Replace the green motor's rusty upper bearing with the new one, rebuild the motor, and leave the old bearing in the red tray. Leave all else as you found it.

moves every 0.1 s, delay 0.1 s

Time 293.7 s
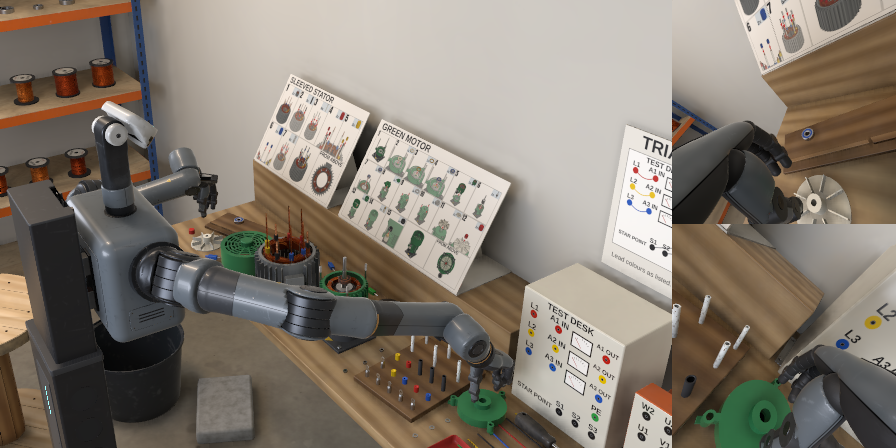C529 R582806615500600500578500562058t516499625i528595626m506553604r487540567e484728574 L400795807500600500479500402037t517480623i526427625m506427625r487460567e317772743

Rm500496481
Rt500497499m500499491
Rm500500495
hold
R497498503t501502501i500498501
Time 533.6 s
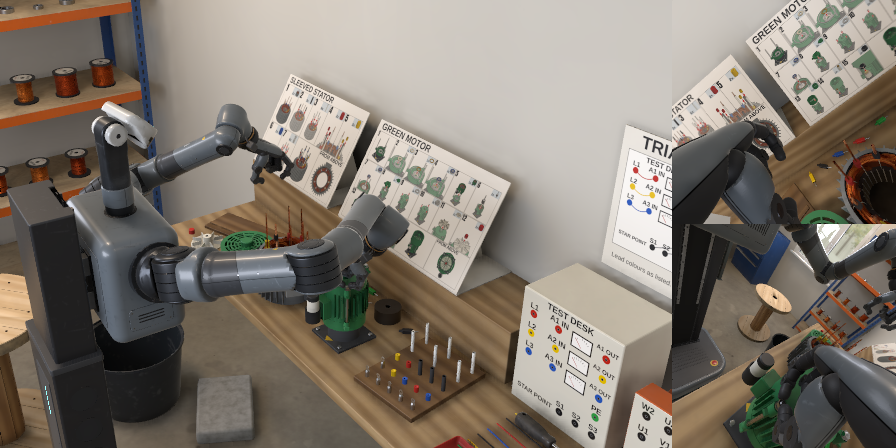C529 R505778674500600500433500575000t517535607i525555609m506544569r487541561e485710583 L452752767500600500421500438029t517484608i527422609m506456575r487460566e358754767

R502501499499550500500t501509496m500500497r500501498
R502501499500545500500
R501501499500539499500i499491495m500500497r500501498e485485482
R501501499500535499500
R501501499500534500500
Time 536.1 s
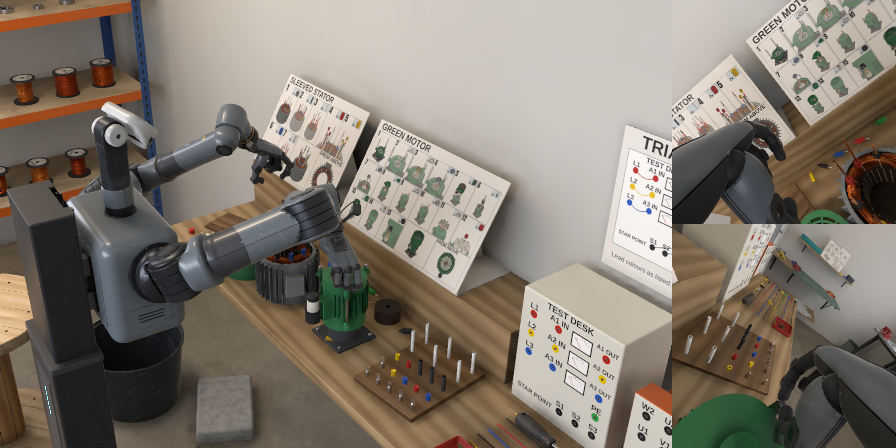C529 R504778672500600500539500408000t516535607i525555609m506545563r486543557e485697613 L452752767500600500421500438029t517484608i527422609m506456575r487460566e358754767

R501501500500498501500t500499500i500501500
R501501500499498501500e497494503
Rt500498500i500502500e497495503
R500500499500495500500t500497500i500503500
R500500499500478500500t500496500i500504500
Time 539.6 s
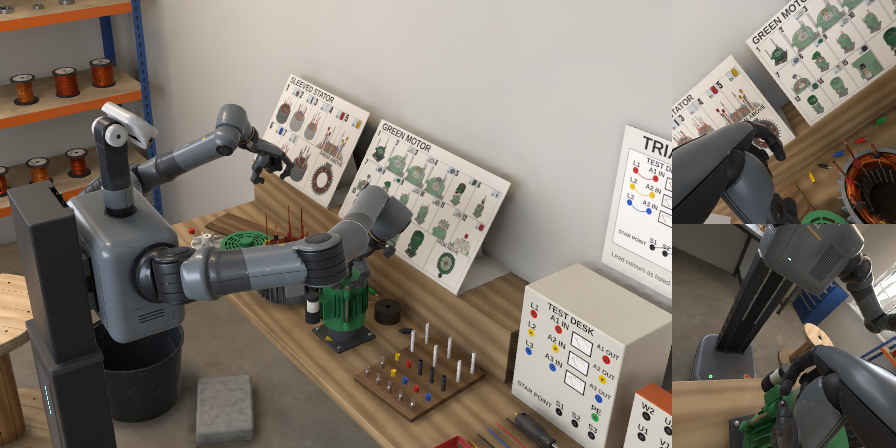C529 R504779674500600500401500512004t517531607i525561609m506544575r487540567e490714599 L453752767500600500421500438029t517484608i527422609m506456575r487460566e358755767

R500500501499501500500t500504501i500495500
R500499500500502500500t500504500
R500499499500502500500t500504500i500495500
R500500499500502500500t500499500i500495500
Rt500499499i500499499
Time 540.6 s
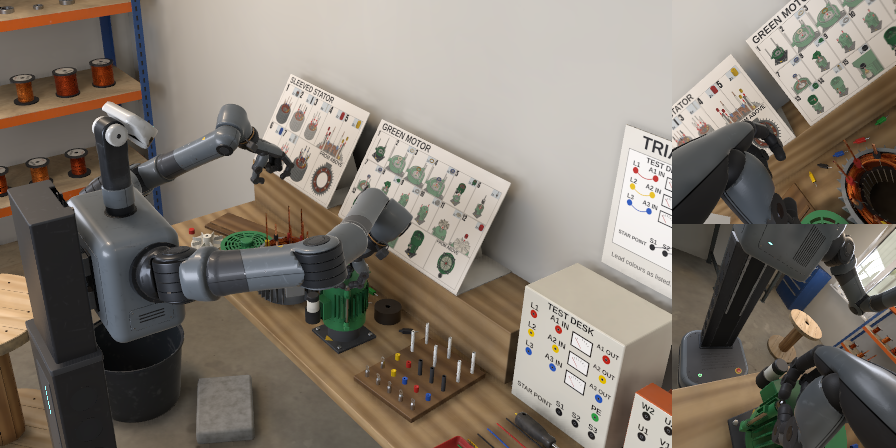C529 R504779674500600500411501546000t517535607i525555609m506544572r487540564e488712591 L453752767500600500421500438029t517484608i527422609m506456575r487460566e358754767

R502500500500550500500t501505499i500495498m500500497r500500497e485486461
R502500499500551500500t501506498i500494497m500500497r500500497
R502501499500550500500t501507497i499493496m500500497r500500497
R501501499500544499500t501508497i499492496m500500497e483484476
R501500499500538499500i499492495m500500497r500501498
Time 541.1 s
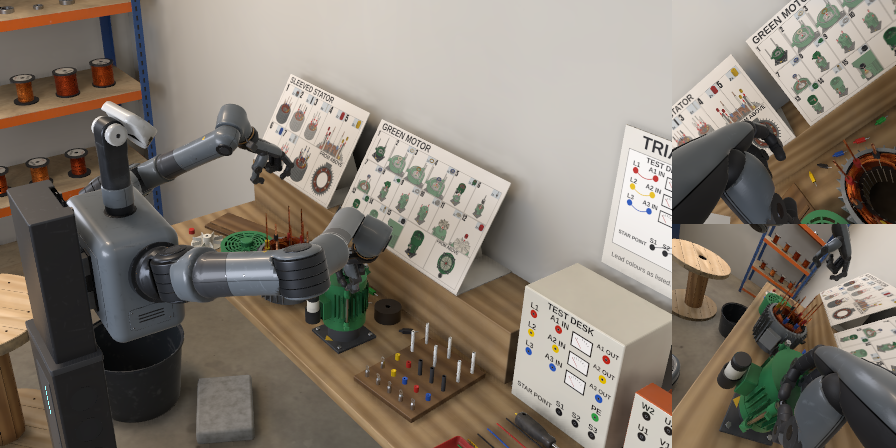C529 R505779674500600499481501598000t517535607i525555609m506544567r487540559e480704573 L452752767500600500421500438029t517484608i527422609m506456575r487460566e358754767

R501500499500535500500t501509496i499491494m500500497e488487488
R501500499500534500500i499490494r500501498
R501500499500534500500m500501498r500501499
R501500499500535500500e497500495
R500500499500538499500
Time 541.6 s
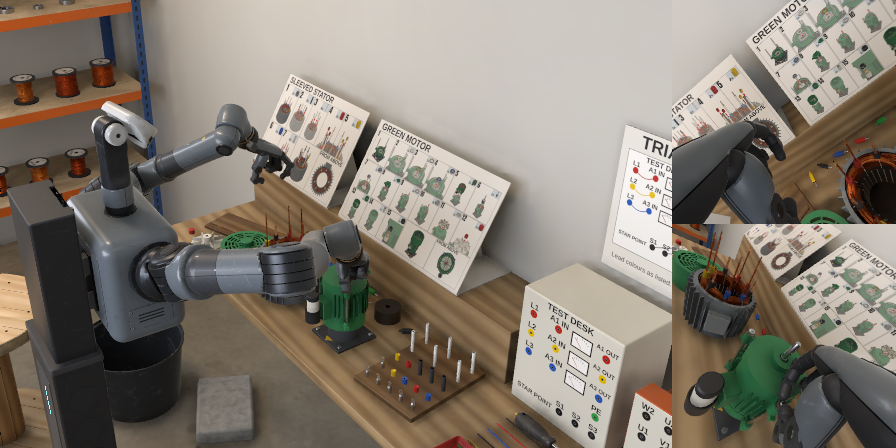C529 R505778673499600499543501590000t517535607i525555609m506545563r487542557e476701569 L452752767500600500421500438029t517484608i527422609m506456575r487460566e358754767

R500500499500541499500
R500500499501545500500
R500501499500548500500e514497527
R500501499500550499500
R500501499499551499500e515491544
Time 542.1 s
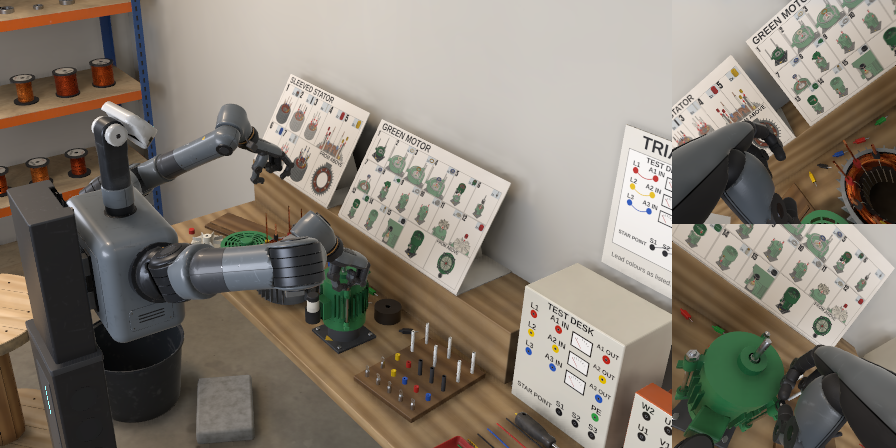C529 R505779672500600500596500529000t516535607i525555609m506545563r487542557e481701578 L452752767500600500421500438029t517484608i527422609m506456575r487460566e358754767

R500501499499552500500
R500501499499551500500
R499501499499551500500e507497548
R499501500499551500500
R499501500499551500500
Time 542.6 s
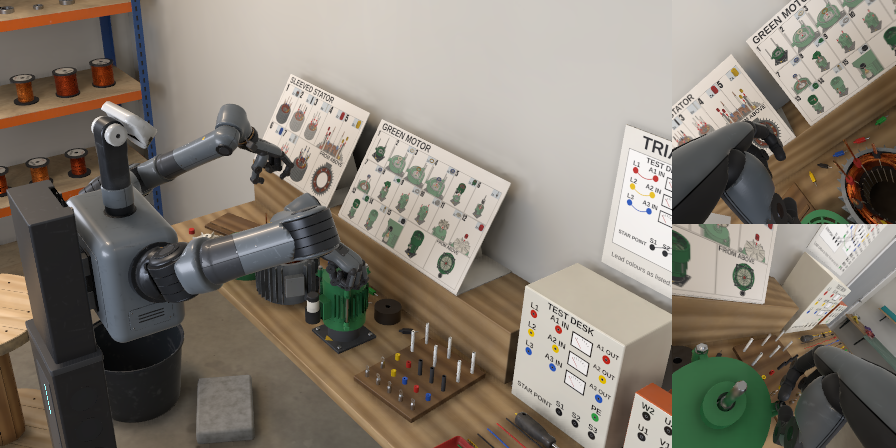C529 R504779672501600501579500439000t516534608i525554609m506545563r487542557e486699602 L452752767500600500421500438029t517484608i527422609m506456575r487460566e358754767

R499501500499550501500e499499538
R499500500499537501500e495492529
R499500500499516501500
Rt504511496r500501499
R500500500
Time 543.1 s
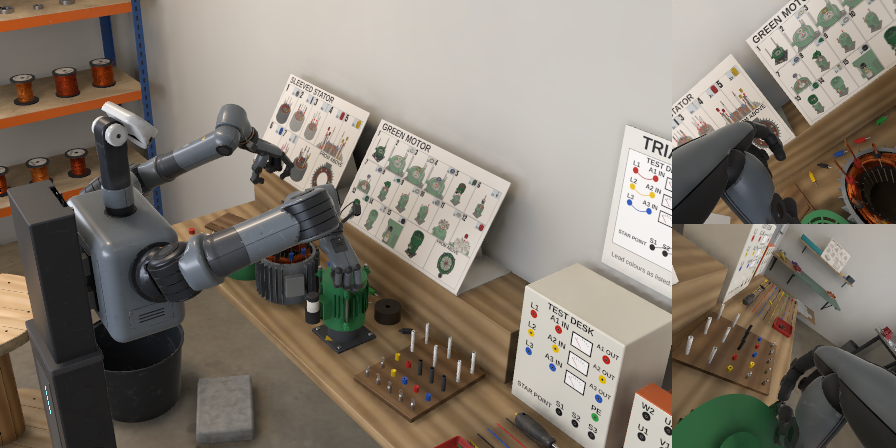C529 R504778672500600500539500408000t516534608i525554609m506545563r486542557e485697613 L452752767500600500421500438029t517484608i527422609m506456575r487460566e358755767

Rt503509496i499492495
Rt502504499i500496498
R500501500500499500500t500499500i500500499r500499501e497494503
Rt500498500i500501500e496491504
R500501500500498500500t500497500i500502500
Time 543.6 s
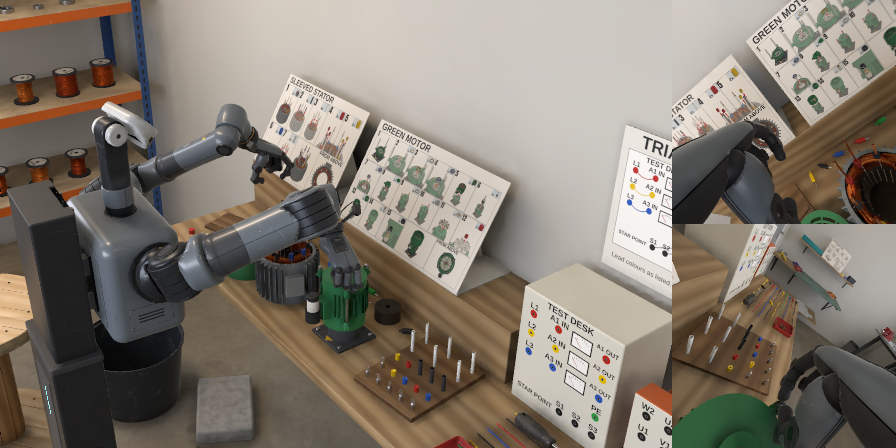C529 R504778672500600500540500408000t516534608i525554609m506545563r487542557e484695614 L452752767500600500421500438029t517484608i527422609m506456575r487460566e358754767

Rt500497500i501503500e498496502
R501500499500498500500t500497500i501505500m500500501
R501500499500484500500t500499500i500505500m500499504r500499503
R501500499500464501500t501500500m500498507r500499505
R501500499500452501500t501501500m500498507r500499505
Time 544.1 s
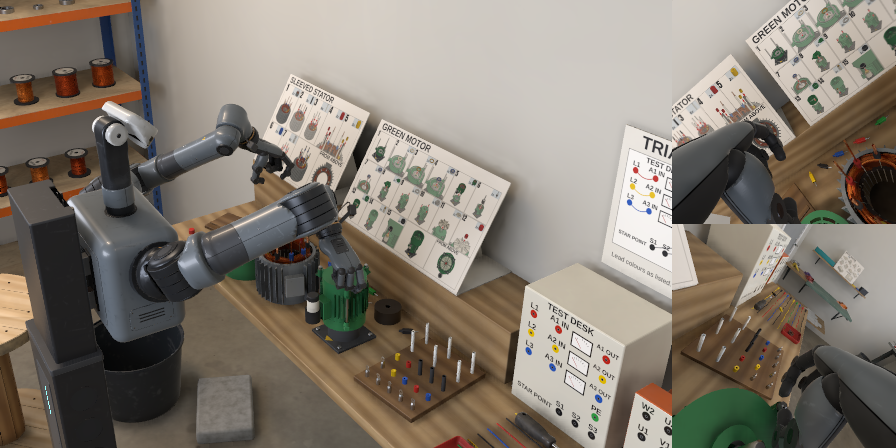C529 R505779672500600500563500422005t516531608i525560609m506544567r487541560e483694610 L453752768500600500421500438029t517484608i527422609m506456575r487460566e358754767

R501500499500449500500m500500506r500499506
R501500500501450500500t501501500m500501504
R501500501501449500500
R501500501501449500500
R501500501501449501500m500500501r500500501e488508451
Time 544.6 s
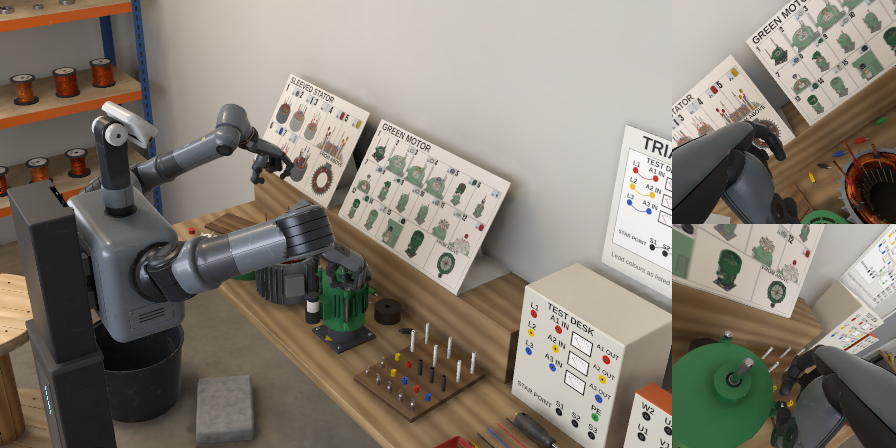C529 R505779672500600499600500506004t517532608i525561609m506544573r487540565e482696587 L453752767500600500421500438029t517484608i527422609m506456575r487460566e358754767

R501499501501450501500
R501499502501449500500
R501500501501453500500m500500501
R502499501501457501500e490499484
R502500501501461501500
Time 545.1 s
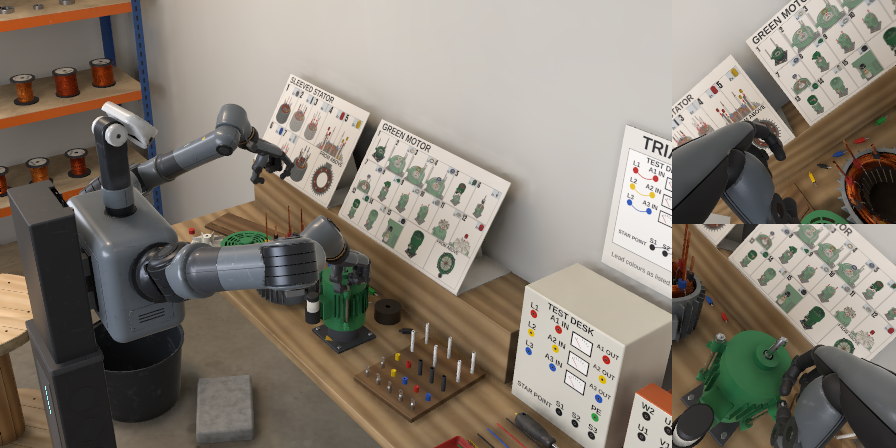C529 R505779673500600499558501581004t517532608i525561609m506544575r487540566e475699570 L453752767500600500421500438029t517484608i527422609m506456575r487460566e358754767

R501499501501465500500
R501500501500468500500
R500500501500470500500e506504506
R499500501500467500500e511517505
R498501501500464501500e514524506
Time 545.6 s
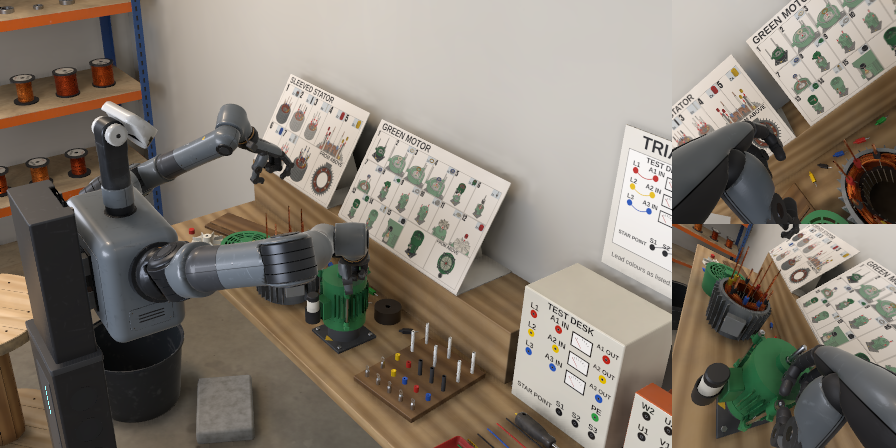C529 R505779674501600500501500600004t517532608i525561609m506544575r487540566e477700572 L452752767500600500421500438029t517484608i527422609m506456575r487460566e358754767

R498500501500461501500
R498500501500455501500
R497500501500451501500
R497501501500449501500e518515537
R498501500500449500500
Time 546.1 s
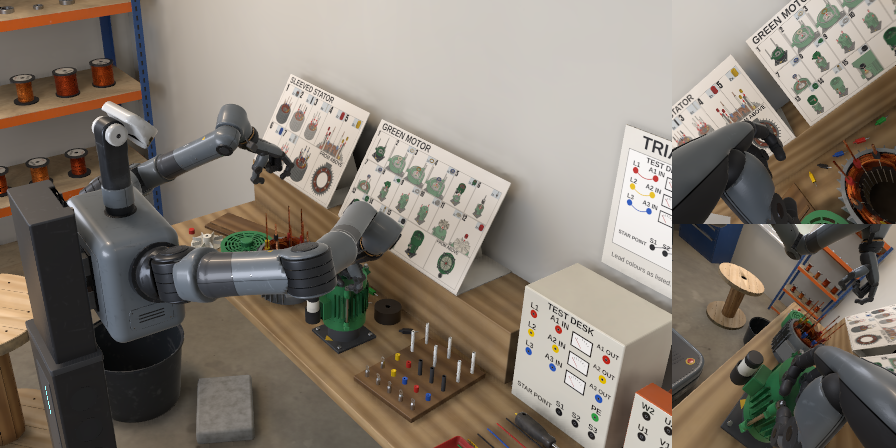C529 R504779674500600500427500568004t517532608i525561609m506544575r487540566e486710584 L453752767500600500421500438029t517484608i527422609m506456575r487460566e358754767

R498500499500449500500e513511543
R499500499499453500500
R500500500499472500500
hold
R500500498
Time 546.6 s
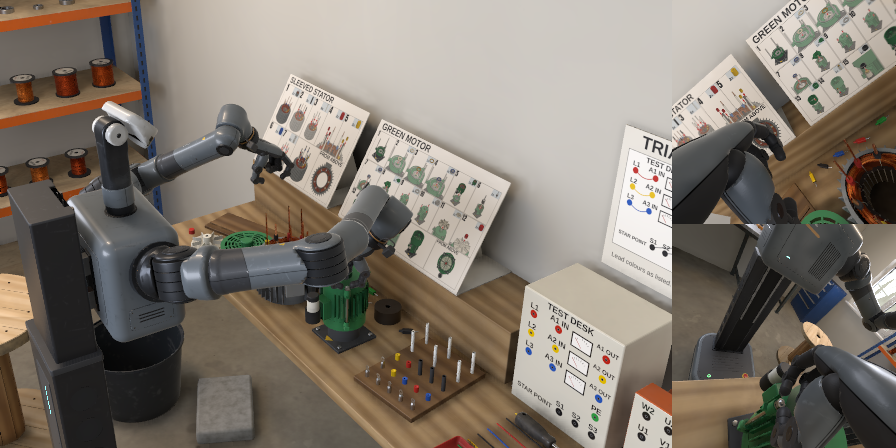C529 R504779674500600501401499512004t517532608i525561609m506544575r487540566e490714599 L452752768500600500421500438029t517484608i527422609m506456575r487460566e358754767

hold
hold
Ri500499500
Rt500505500i500495500
R500500500500501500500
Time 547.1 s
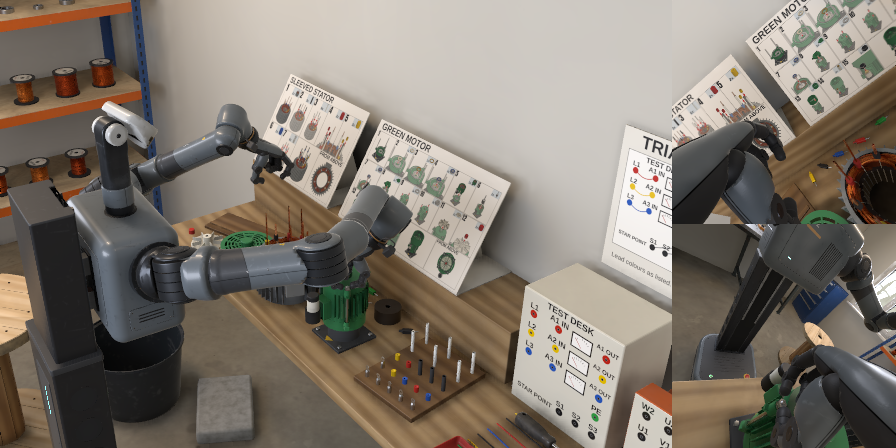C529 R504779674500600500401500513003t517532608i525560609m506544575r487540566e490714599 L453752767500600500421500438029t517484608i527422609m506456575r487460566e358754767

Ri500495500
R500500499500502500500t500499500i499495500
Rt501500499i500498499
R500500500500502500500t501503498i500497497m500500498r500500499
R500501500500502500500m500500497r500500497
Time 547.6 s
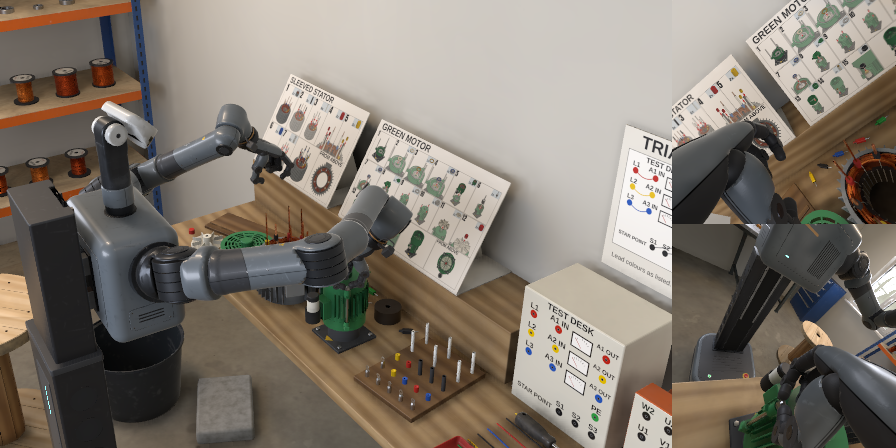C529 R504779674500600500401500516000t517534608i525555609m506544574r487540566e490714598 L452752767500600500421500438029t517484608i527422609m506456575r487460566e358754767

R500501500500505500500t501505498i500496498
R501500500500522500500m500500497r500500497e496494482
R501500500500540500500t501506498i500494498m500500497r500500497
R501501500500549499500m500500497e489488462
R502501499500551500500t501507497i500493496m500500497r500500497
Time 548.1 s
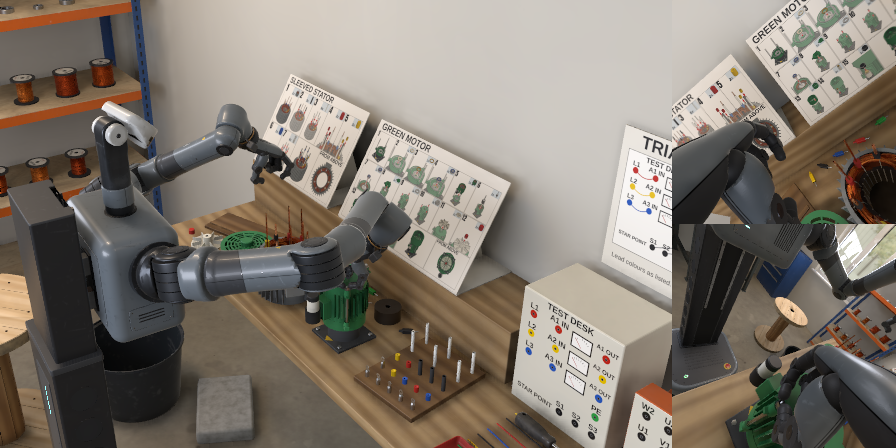C529 R504779674501600500421501561000t517535607i525555609m506544569r487540561e487711587 L453752767500600500421500438029t517484608i527422609m506456575r487460566e358754767

R502501499500551500500t501508497m500500497r500500497
R502501499499549500500i499492496m500500497e481484467
R502500499500544500500t501509496i499492495m500500497r500501498
R502500499500539499500i499491495e485484483
R501500499500536499500t501510495i499491494m500501498r500501499
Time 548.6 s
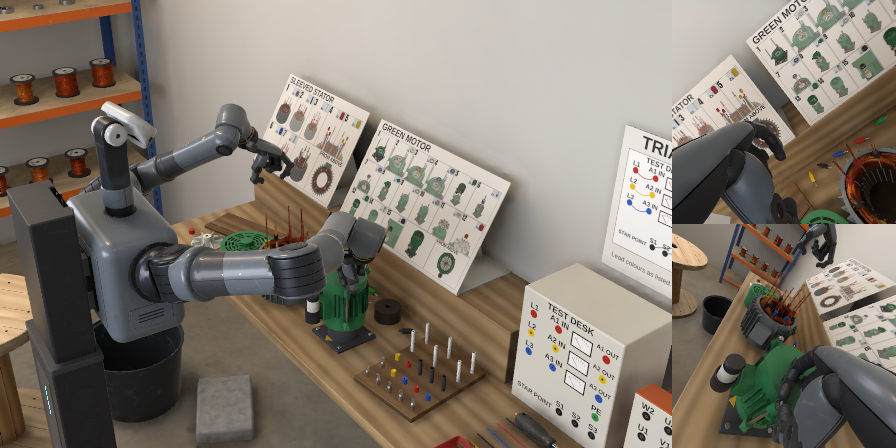C529 R505779673500600499494501600000t517535607i525555609m506544565r487541558e478703572 L452752767500600500421500438029t517484608i527422609m506456575r487460566e358754767

R501500499500534500500
R501500499500534500500t502510496r500501499
R501500499500535500500e497499496
R501500499501538499500
R500500499500540499500
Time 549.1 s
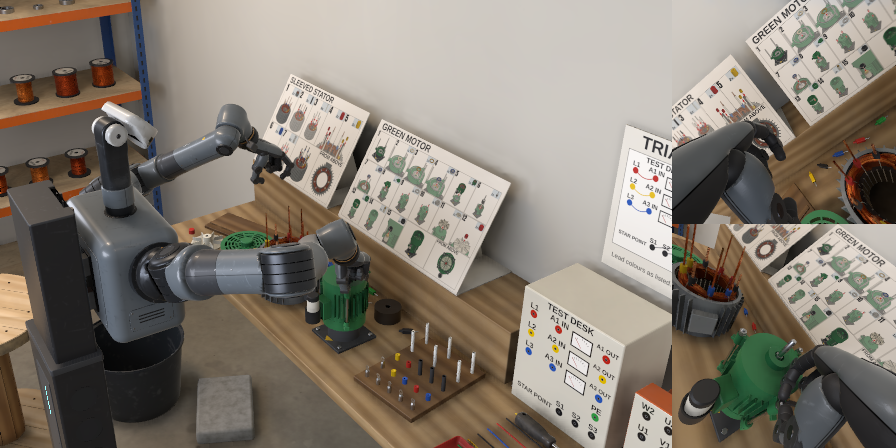C529 R505779673500600499556501583000t517535608i525555609m506545564r487542557e476702569 L452752767500600500421500438029t517484608i527422609m506456575r487460566e358755767

R500500499500545500500
R500501499500549500500e514496528
R500501499500550499500
R500501499500551499500e515492544
R500501500499551500500
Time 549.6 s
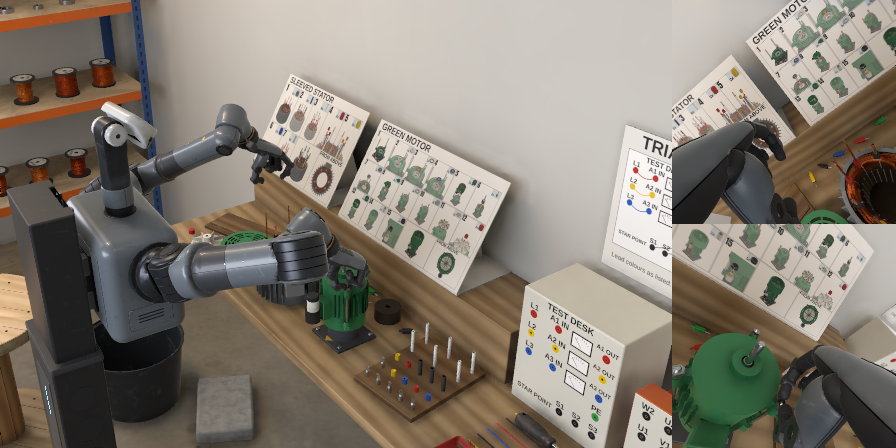C529 R505779672500600501600500509000t517535608i525555609m506545564r487542557e482700583 L452752767500600500421500438029t517484608i527422609m506456575r487460566e358754767

R500501500499551500500
R500501500499551500500e507497547
R500501500499551500500
R500501500499551500500
R499501500499550501500e499498537
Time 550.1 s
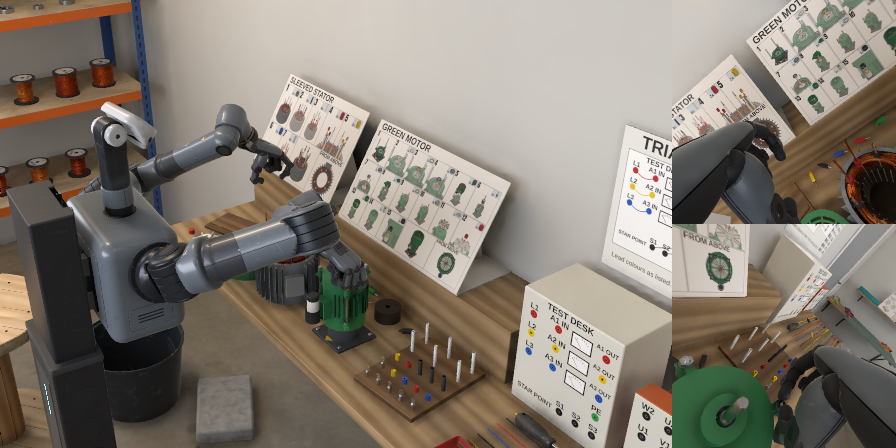C529 R504779672501600501567500425000t516535608i525555609m506545564r487542557e486700606 L452752767500600500421500438029t517484608i527422609m506456575r487460566e358755767

R499501500499536501500e495491528
R500500500499517501500
hold
hold
R501501500500499501500t502506497i499494496
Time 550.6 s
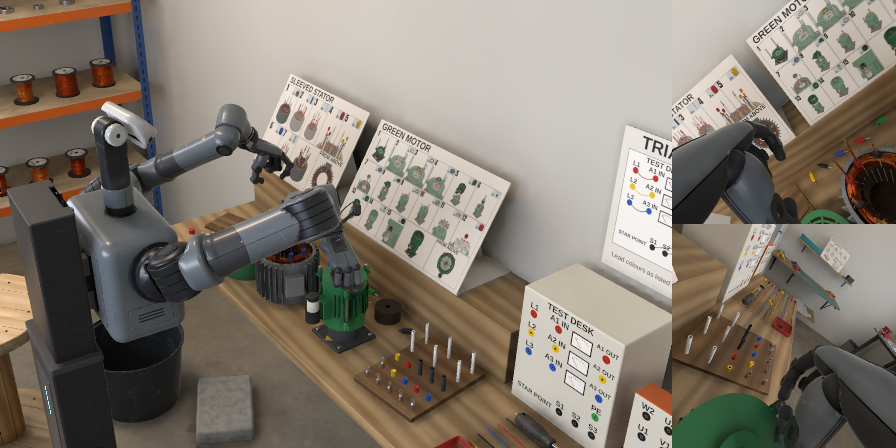C529 R504779672500600500539500408000t516535608i525555609m506545564r487542557e485697613 L452752767500600500421500438029t517484608i527422609m506456575r487460566e358754767

Rt501502499i500499499e497494502
R501501499500498500500t500499500i500501500
Rt500498500i500502500e496492503
R500501500500498501500t500498500i500503500
R500501500500495501500t500497500i500504500
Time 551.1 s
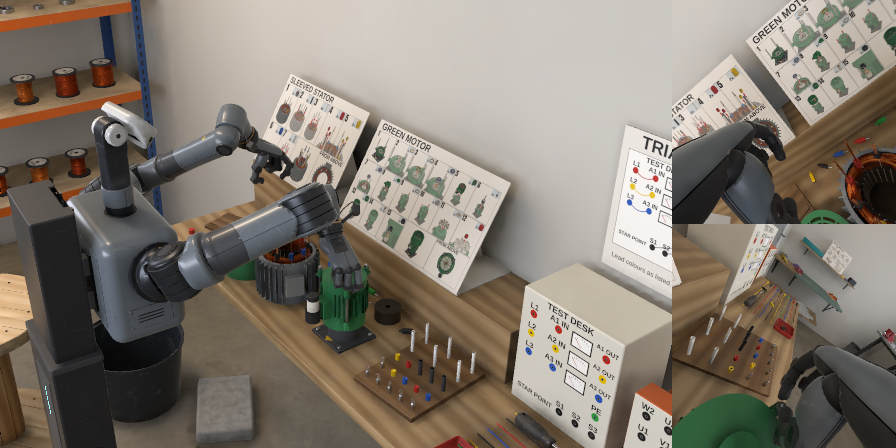C529 R504779672501600500541500409001t515533608i525556609m506545564r487542557e484695614 L452752767500600500421500438029t517484608i527422609m506456575r487460566e358754767

R501501500500478501500t500496500i500504500
R501500499500460501500
R501500499500451501500t501499500i500502500m500500502r500499502
R501500499501449500500t501501500m500499505r500499505
R501500500501450500500t501502500m500498507r500499505
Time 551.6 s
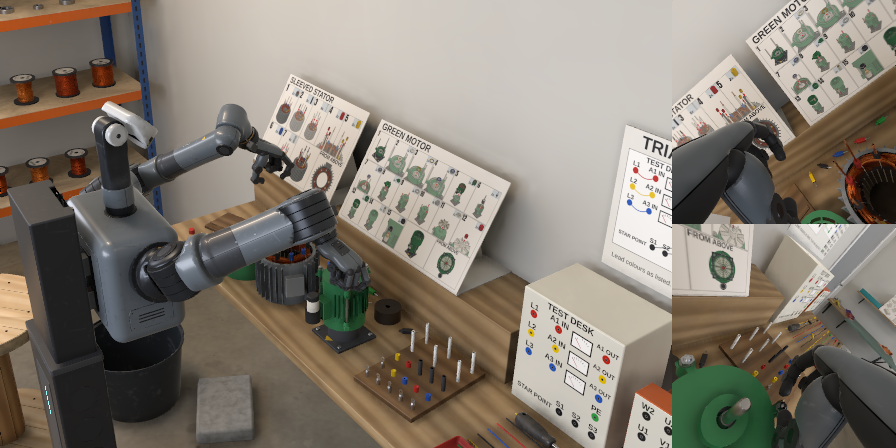C529 R505779672500600500590500456006t516530608i525561609m506545566r487541559e483694600 L452752767500600500421500438029t517484608i527422609m506456575r487460566e358754767

R501499501501449500500t501502500m500499507r500499506
R501499501500449501500m500500506r500499505e491507451
R501500501500449501500
R501500502501449501500r500500502
R501500501501450500500m500500501r500500501e486509465
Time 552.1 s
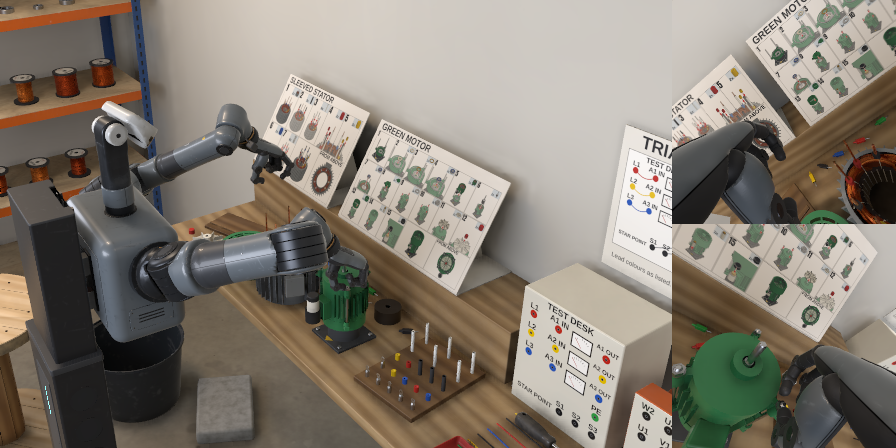C529 R505779673500600499592501538004t517532608i525561609m506544574r487540566e480697581 L452752767500600500421500438029t517484608i527422609m506456575r487460566e358754767

R501500501501454500500r500500501
R501499501501459501500
R501499501501462501500e494492496
R501499501501466501500
R501500501500469500500e503498506
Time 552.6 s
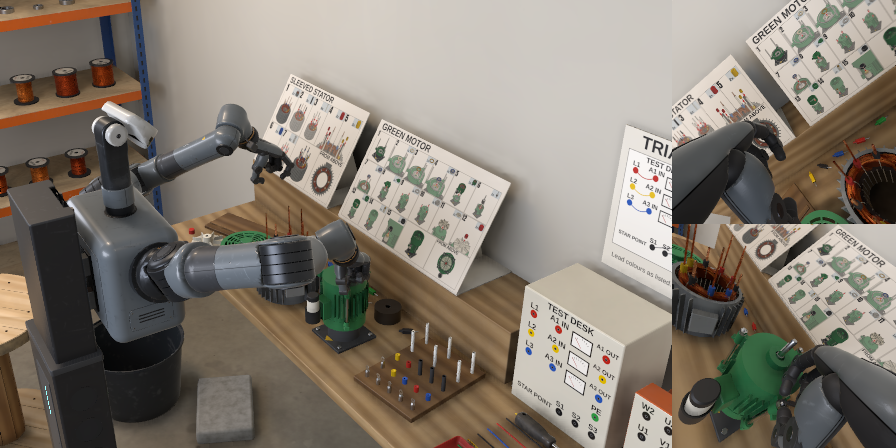C529 R505779673500600500533500595004t517532608i525561609m506544575r487540567e475697571 L452752767500600500421500438029t517484608i527422609m506456575r487460566e358754767

R500500501500468500500e508511504
R499501501500466501500e512520505
R499501501500463501500e514523508
R498500501500459501500
R497500501500454501500
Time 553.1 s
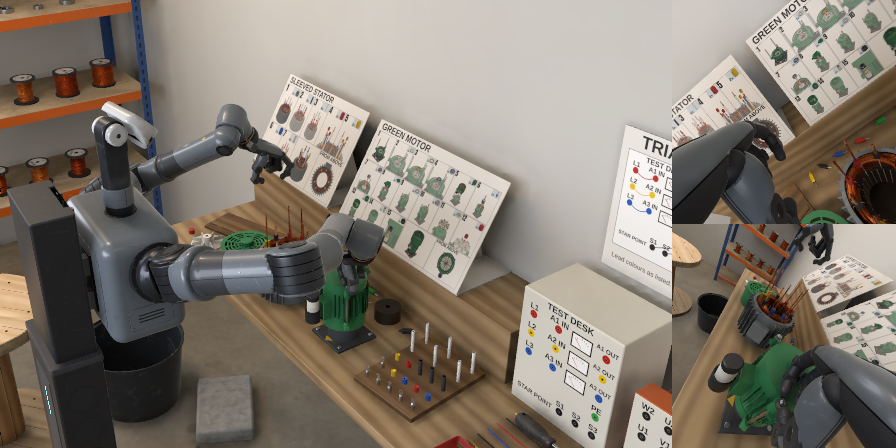C529 R505779673500600499469501595004t517532608i525561609m506544575r487540567e481705575 L453752767500600500421500438029t517484608i527422609m506456575r487460566e358754767

R497500502501450500500
R498501501501449500500e517513538
R498501500500448500500
R498500499499449500500
R498500499499458500500e508508536
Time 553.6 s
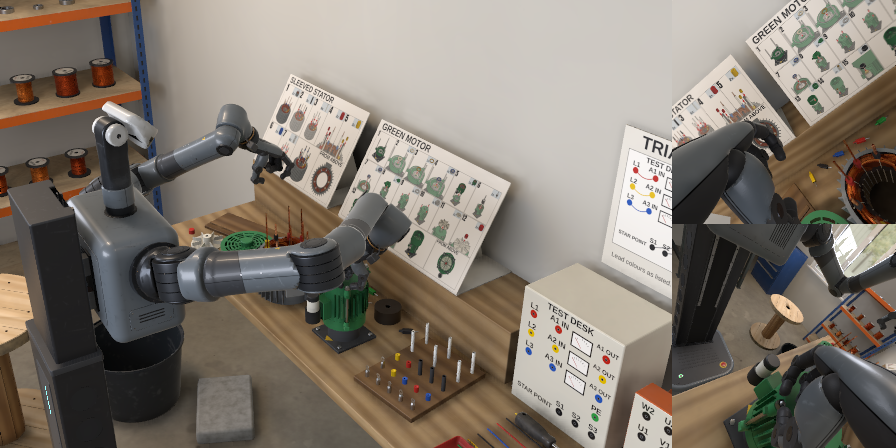C529 R504779674500600501405500532004t517532608i525561609m506544575r487540567e489713594 L453752767500600500421500438029t517484608i527422609m506456575r487460566e358754767

R500500499499477500500
hold
hold
hold
hold
